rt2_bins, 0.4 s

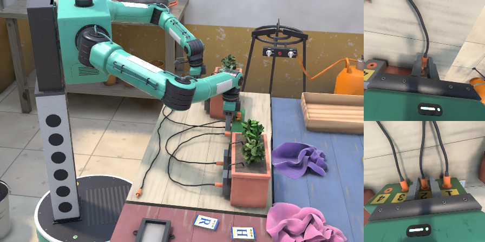R 599 -317 46, -4 -9 -99, 34 94 -10, 26. L 562 55 49, 12 -5 -99, 36 93 0, 13. Base. Camera 47 -1987 1066, 18 85 -50, 98 -20 1

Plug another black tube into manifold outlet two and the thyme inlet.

0 128 129 135 128 128 128 195 127 128 128 128 128 128 255 128 128 128
